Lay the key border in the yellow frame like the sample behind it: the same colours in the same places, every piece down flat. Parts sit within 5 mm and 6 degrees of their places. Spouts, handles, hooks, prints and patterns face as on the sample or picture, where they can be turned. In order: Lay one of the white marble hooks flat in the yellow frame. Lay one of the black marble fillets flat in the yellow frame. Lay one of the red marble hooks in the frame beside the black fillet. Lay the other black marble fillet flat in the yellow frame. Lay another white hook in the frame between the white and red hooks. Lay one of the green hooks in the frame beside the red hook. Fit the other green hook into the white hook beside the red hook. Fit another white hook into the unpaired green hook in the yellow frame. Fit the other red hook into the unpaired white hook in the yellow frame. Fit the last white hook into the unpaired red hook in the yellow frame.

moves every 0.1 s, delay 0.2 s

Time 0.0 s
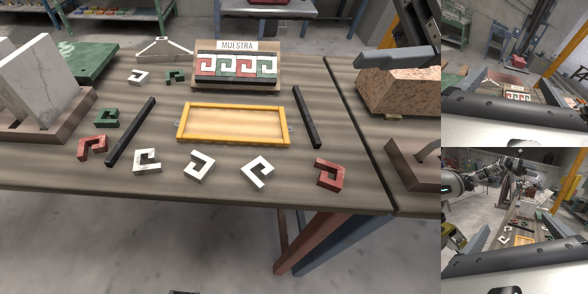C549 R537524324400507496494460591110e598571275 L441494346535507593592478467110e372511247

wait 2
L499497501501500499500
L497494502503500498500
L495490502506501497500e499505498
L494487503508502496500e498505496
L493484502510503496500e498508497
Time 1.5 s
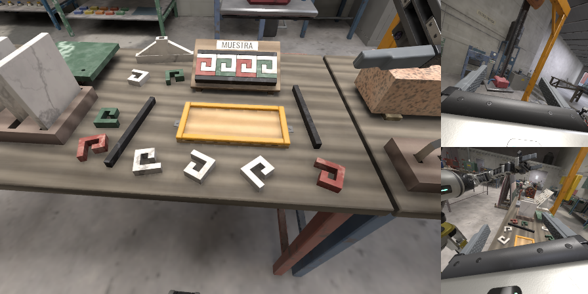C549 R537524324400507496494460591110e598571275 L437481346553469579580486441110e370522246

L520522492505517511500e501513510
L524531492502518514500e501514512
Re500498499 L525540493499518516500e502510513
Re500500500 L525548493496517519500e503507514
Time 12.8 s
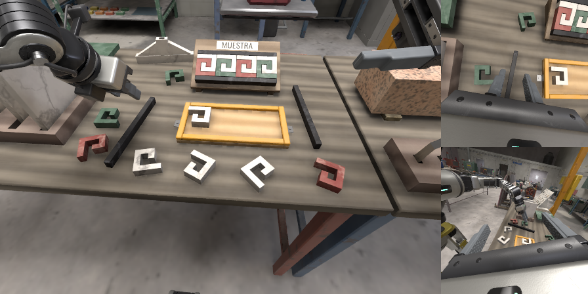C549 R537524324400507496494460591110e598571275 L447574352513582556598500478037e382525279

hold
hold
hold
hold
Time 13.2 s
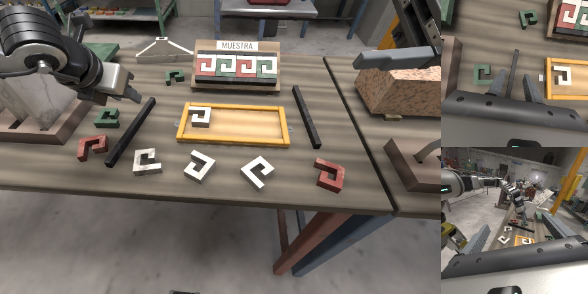C549 R537525324400507496494460591110e598571275 L447575352512582556598500478037e382524279

L499510495
L498519491
L497524489
L498525490499501500500
L499523494
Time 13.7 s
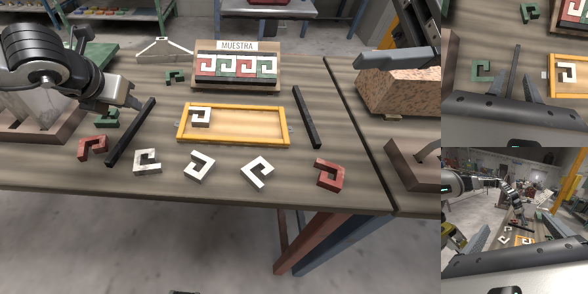C549 R538525324400507496494460591110e598571275 L447581349512582556598500478037e381526278

L500519497500500500500
L500513499
L500508500
hold
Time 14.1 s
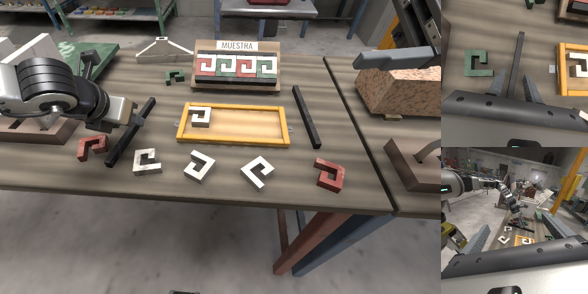C549 R537525324400507496494460591110e598571275 L447589347513582556598500478037e380529278

L500501500
L500500500500500500462
hold
hold
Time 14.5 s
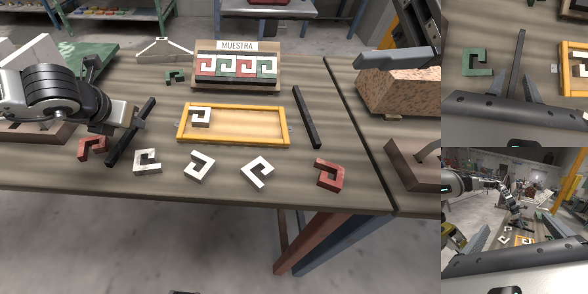C549 R537525324400507496494460591110e598571275 L446590347513582556598500478035e381530278

hold
L500498500
L500488500
L500475500
L504460499500503500500
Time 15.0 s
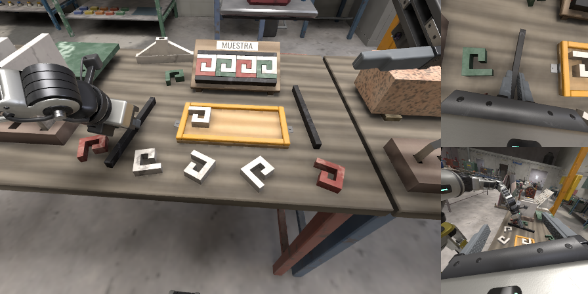C549 R537525324400507496494460591110e598571275 L446589347513582556598500478012e380529277

L509453499500506500500e499484498
L518464499500511500500e502486503
L526482498501516500500e506491508
L529494497500519500500
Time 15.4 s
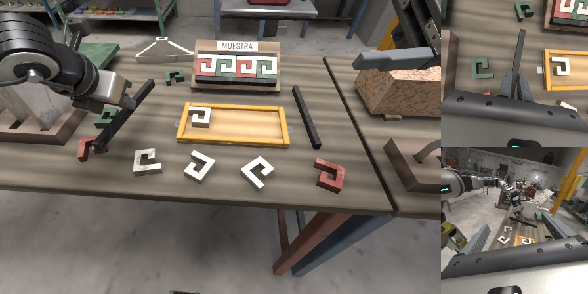C549 R537525324400507496494460591110e598571275 L450572347518582554595500469012e380524277

L530497496500519500500
L530499496500519500500
L529500496500519500500
L529500496500519499500
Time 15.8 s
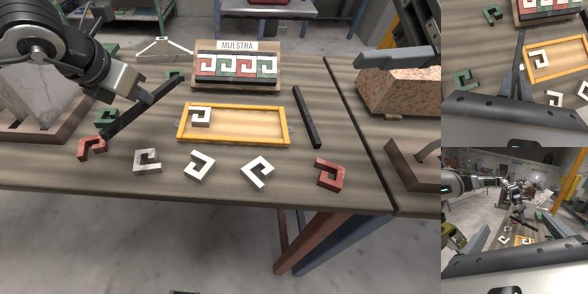C549 R537524324400507496494460591110e598571275 L463570345532582547583500444012e384522282

L529499496501519499500
L529499496501519500500
L529499495500519500500e514497515
L529499495500519500500e516497516
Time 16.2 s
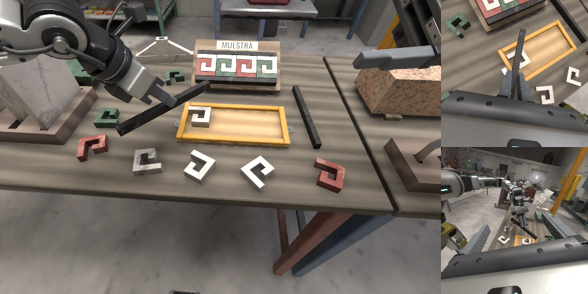C549 R537524324400507496494460591110e598571275 L474570344543582538566500425012e387523287

L528498496500519500500e516501516
L528499495500519500500e517502516
L528500495500519500500e518503516
L528499495500519499500e520503516
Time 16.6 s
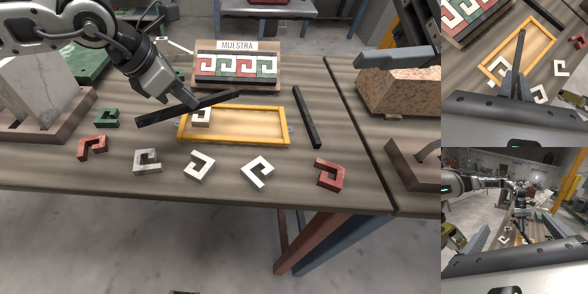C549 R537524324400507496494460591110e598571275 L487570342552582524542500409012e394522293

L527499495500519499500
L527499495501519500500
L527501495501518500500
L523511496500516500500
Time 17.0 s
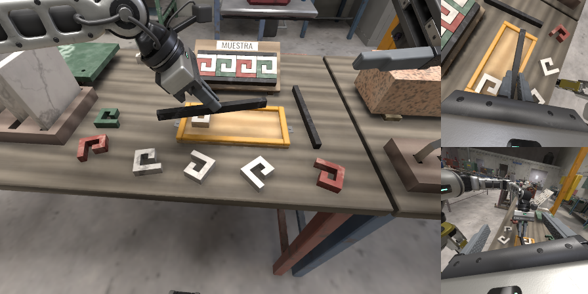C549 R537525324400507496494460591110e598571275 L499570340557582508515500401012e402524300

L517522497500512500500
L509526498500507500500
L503524499
L500518500
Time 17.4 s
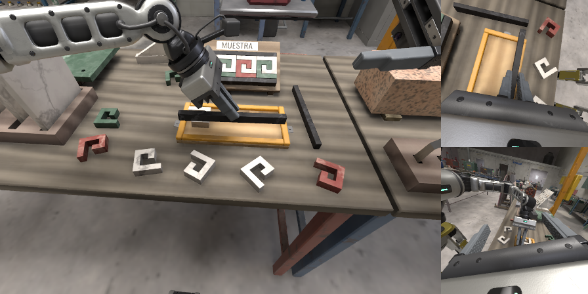C549 R537525324400507496494460591110e598571275 L508576338557582496493500400012e412528306

L500511500
L500505500
hold
hold
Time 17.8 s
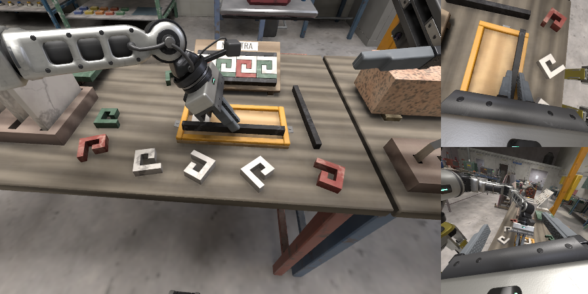C549 R537525324400507496494460591110e598571275 L508584338557582496492500400012e413532307

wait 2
L498500500
L498502501
L498504501500500502500
L500504500500500504500
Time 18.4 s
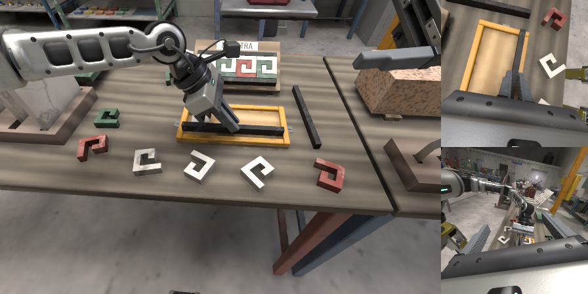C549 R537525324400507496494460591110e598571275 L508584338557582496492500400012e413532307

L503502499
L504501499
L502502500500500498500
L500504501500500496500
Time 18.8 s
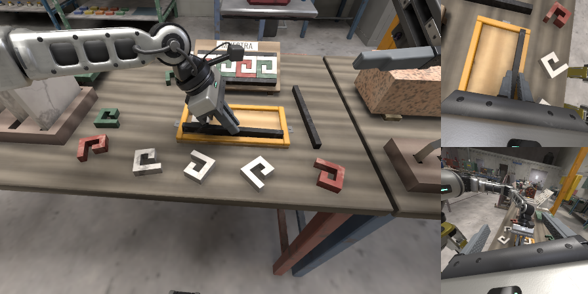C549 R537525324400507496494460591110e598571275 L508585338554584496493500400012e414532307

L499504500
L499504500
hold
hold
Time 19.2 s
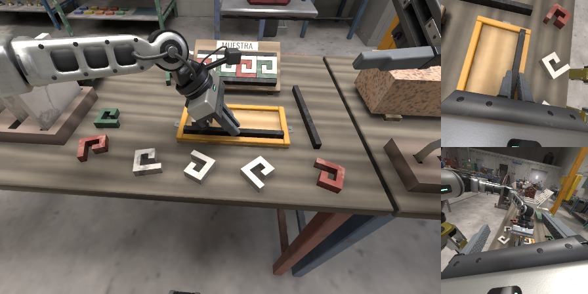C549 R537525324400507496494460591110e598571275 L508587338557582496493500400012e414534307

hold
L500500500500500500510
L500500500500500500507
hold
hold
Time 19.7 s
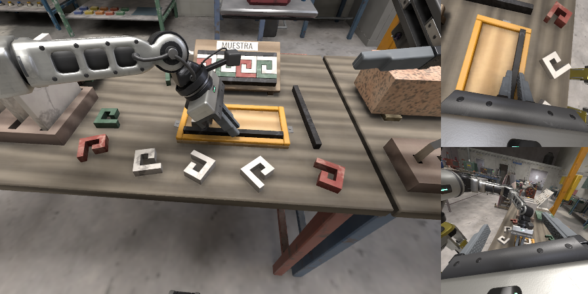C549 R537525324400507496494460591110e598571275 L508587338557582496493500400021e414534307

L500495500
L499485500
L492476499500499501540
L479471498500497502540
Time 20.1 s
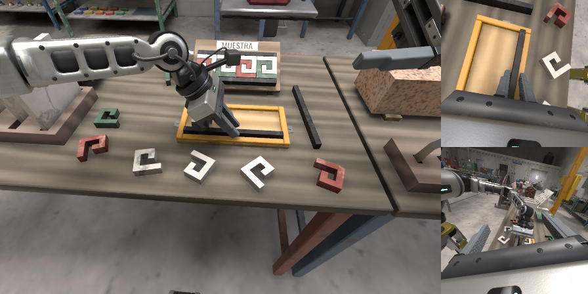C549 R537525324400507496494460591110e598571275 L508587338557582496493500400019e414534307

L464476498500495504529e474482486
L454488497500493505500e467487480
L449498497500493505500e467492477
L447501497500493506500
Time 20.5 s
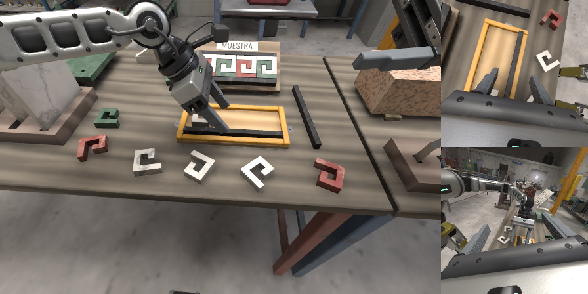C549 R538525324400507496494460591110e598571275 L500576337555584498497500400066e407528303

L447500496499493506500
L447500496499493506500
L447500496499493506500
L447500496499493506500
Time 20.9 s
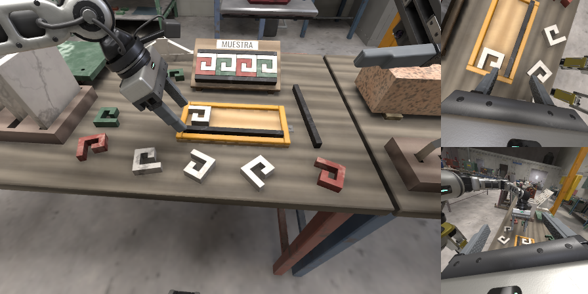C549 R538524324400507496494460591110e598571275 L477575336548588504508500400066e392525292

L448500496499493506500
L448500496499493506500e481498470
L448500496499493506500e485498473
L449502496498493506500e486501473
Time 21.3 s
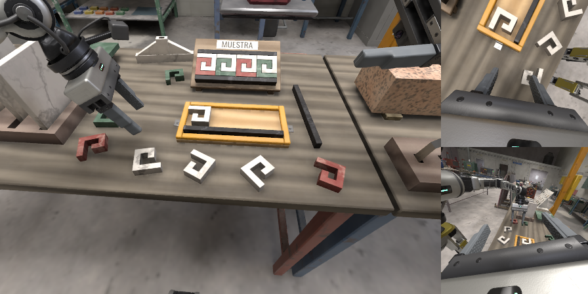C549 R538524324400507496494460591110e598571275 L454575334539592507518500402066e382525279

L458507497498494505500
L473516498499497503500
L486520499500498502500
L495516500500499501500
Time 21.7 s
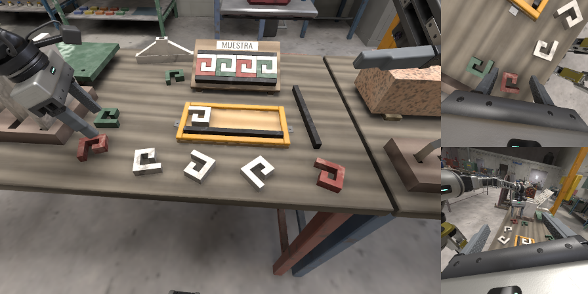C549 R538524324400507496494460591110e598571275 L432577332531595509529500404066e375526267

L499509500
L500504500
hold
hold
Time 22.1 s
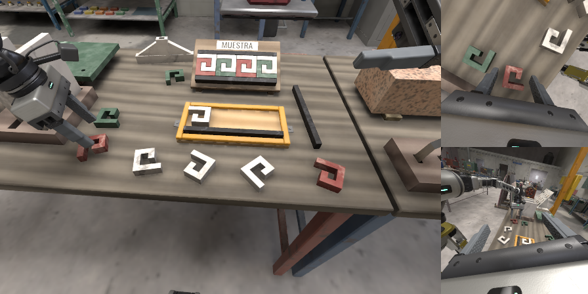C549 R537524324400507496494460591110e598571275 L430583332530595509530500405066e375527266

hold
hold
L500506500
L500513500
L500516500
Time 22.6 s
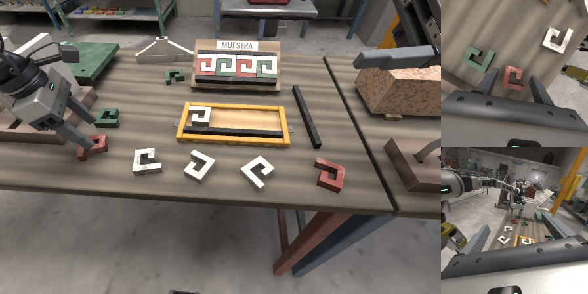C549 R537524324400507496494460591110e598571275 L430584332530595509530500405066e375527266

L500515501500501500500
L500511500
L500506500
L500503500
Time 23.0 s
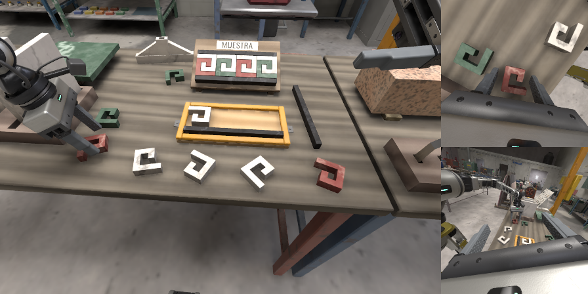C549 R537524324400507496494460591110e598571275 L430590332530595509529500404066e375528267

hold
hold
L500499500500500500460
L500499500500500500460
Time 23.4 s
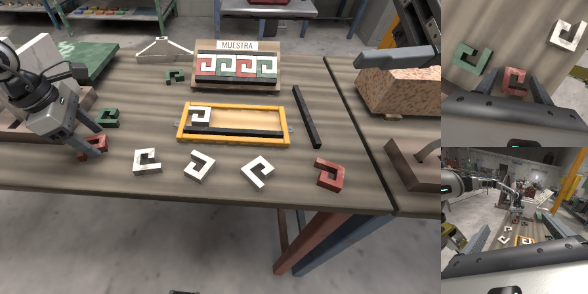C549 R537524324400507496494460591110e598571275 L430591332530595509529500404066e375529267

L500500500500500500460
L500500500500500500490
L500498500500500500490
L500488500500500500490
L502476500500499500500
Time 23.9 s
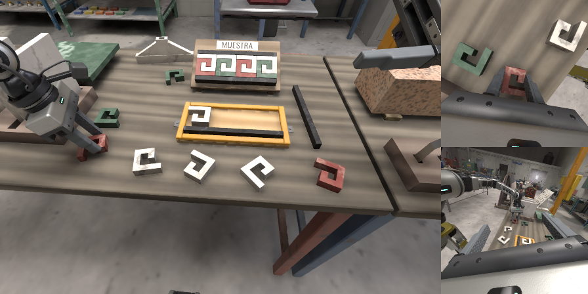C549 R537524324400507496494460591110e598571275 L430591332530595509529500404042e375529267

L508464502500496500500
L517458504500493500500
L530471507500488500500e508488517
L541488509500484500500
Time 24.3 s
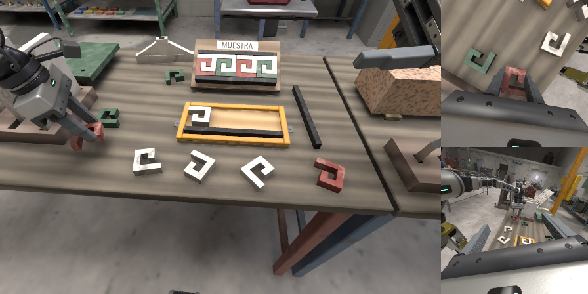C549 R537524324400507496494460591110e598571275 L432579333529595510533500406042e375527267

L546497510500482500500
L546498510500481499500
L546499510500480499500
L546499510500480500500
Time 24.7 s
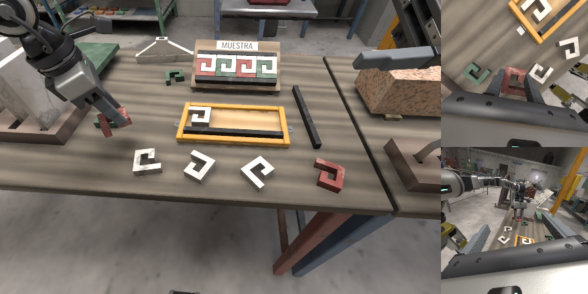C549 R537524324400507496494460591110e598571275 L449574337526595516554500416042e381523277

L546498510500480500500e533488534
L546498510500480500500
L545498510500481500500
L545498510500481499500
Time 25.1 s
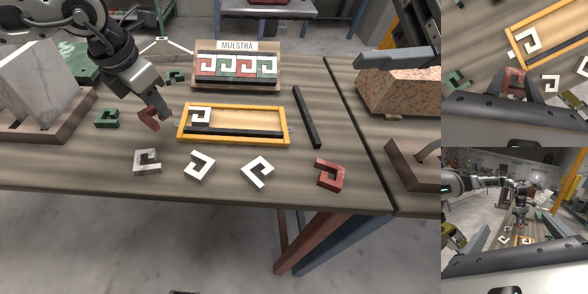C549 R537524324400507496494460591110e598571275 L469573341520595523576500435042e393520292

L546498509501480499500
L546498509501480500500
L545498509500481500500
L545499509500481499500e552493514
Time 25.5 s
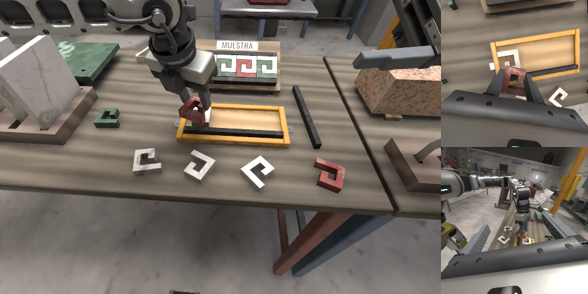C549 R537524324400507496494460591110e598571275 L489573345513595528591500459042e411516305

L543502509500482499500
L539505508500483500500
L525515504500489500500
L511522502
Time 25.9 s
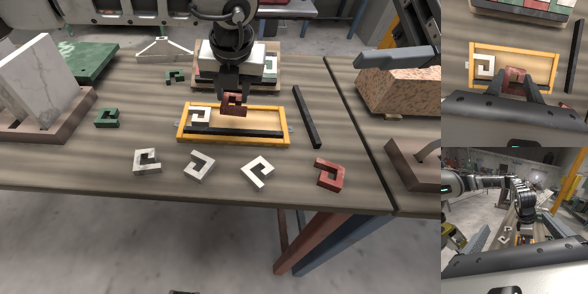C549 R537524324400507496494460591110e598571275 L510573350504595530599500489042e439515312

L502521501
L500513500500500500500
L500506499
hold
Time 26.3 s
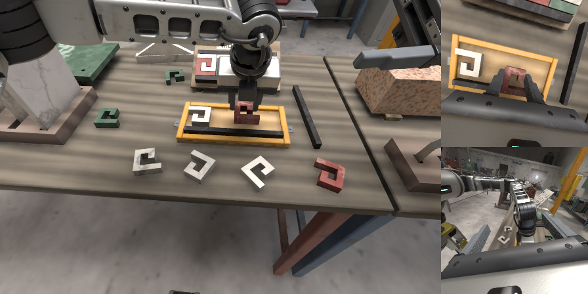C549 R537524324400507496494460591110e598571275 L513581350503595531600500493042e443519313

L500500500
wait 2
L499501500
L499503500
L499504500
L500505500
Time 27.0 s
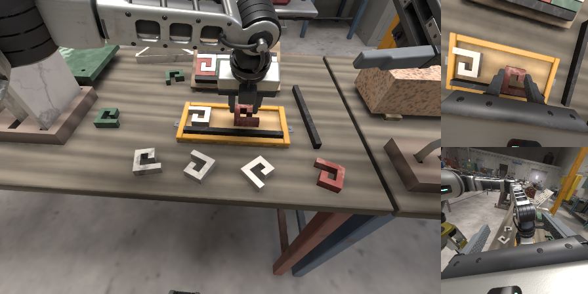C549 R537524324400507496494460591110e598571275 L513582350502595531600500493042e443519313

L500507499
L500510499
L500510500
L500508501
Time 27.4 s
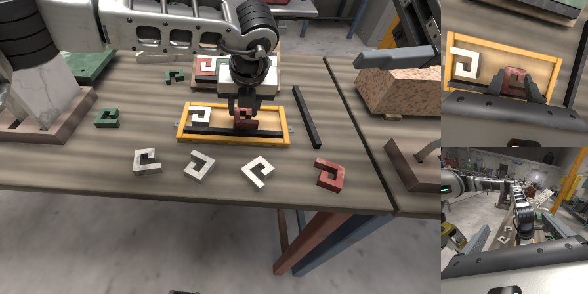C549 R537524324400507496494460591110e598571275 L513584350502595531600500493042e443520313

L500505500
hold
hold
R501503504501504498460 L500501500500500500510
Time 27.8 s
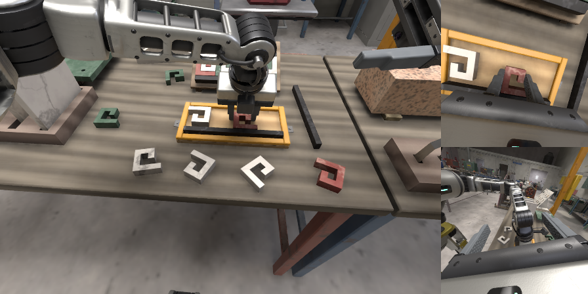C549 R537524324400507496494460591110e598571275 L513588350502595531600500493042e443522313

R502507509502508497460 L500499501500500500506
R503511513503513495460 L500488501
R504514516503517493467 L497475500
R504514517502518492500 L483468499502502500500
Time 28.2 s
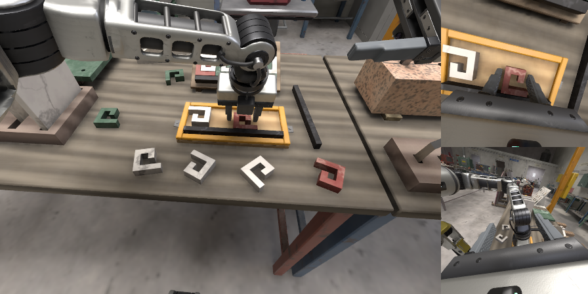C549 R538526326400509502498459591070e599571274 L513588350502595531600500493048e443522313

R505514518501518491500 L466469499504503499500
R505515517500518491500 L453478499506504499500
R505514516499518492500 L447487498507505499500
R505515516497517492500 L445491498507505499500e441494479
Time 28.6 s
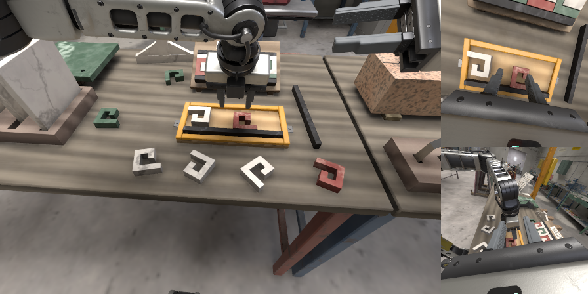C549 R540532333406520527516455588037e603571268 L505576350504594534600500490048e434516312

R506514516496517492500 L444492499507505499500
R506514516496518492500 L445492499506505499500
R506514515495518492500e504495501 L445492498506505499500
R507514514494517493500 L444491498507505499500
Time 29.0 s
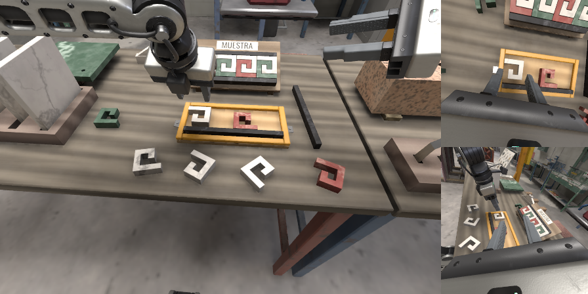C549 R542538340419532549533455583037e608570265 L482571349508590543598499483048e409513303

R507514514493517494500 L444491498507505499500
R507513514492518495500 L445491498506505499500
R507513513491518495500 L447491498506505499500e465511450
R506513512491517496500 L454492498506504498500e473511454
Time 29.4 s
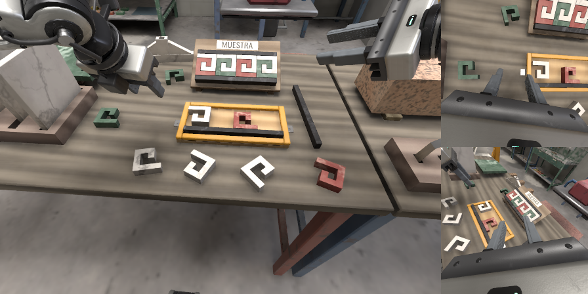C549 R545544346438545565549458576037e609567266 L458567348514585551597500475048e387517286

R506513512491517498500 L462494499505503498500e481511462
R506513512491517499500 L473497499503503499500
R507513511490518499500 L483498500
R507513511490518500500 L493498500
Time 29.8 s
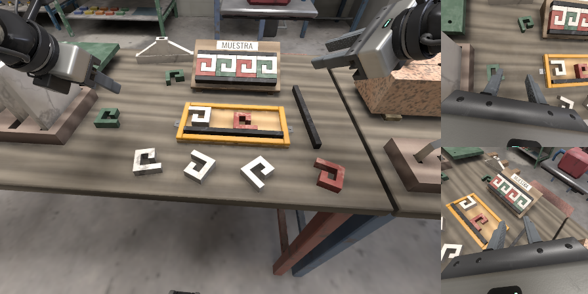C549 R548550352461558572568465565037e606565273 L437564347520579558595499468048e374523264

R506513511491517501500
R505513510491517502500 L500500500
R505512509491517503500
R505511510491517504500 L500500500501500500500
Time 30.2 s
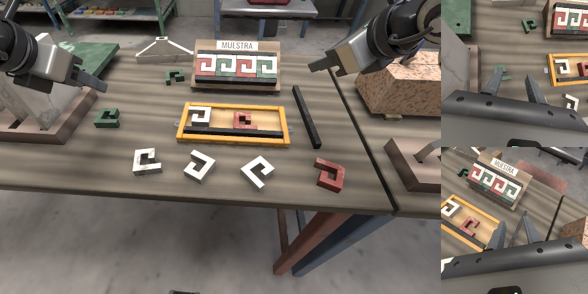C549 R551556357479568570583474550037e600564279 L434563347521579558594500467048e374524262

R505511510492517505500
R504511509493517506500 L500501500500500500500
R503511508493517507500e493496508
R504511509493517507500e496492508
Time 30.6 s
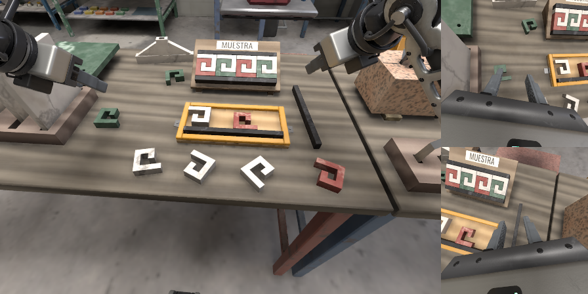C549 R553561361492576565594485529037e595563284 L434563347520578559594500467048e373524262

R504512509494516507500e499491506
R503518507496512506500e500499501
R502523504498508504500e500507496
R501522502499504502500
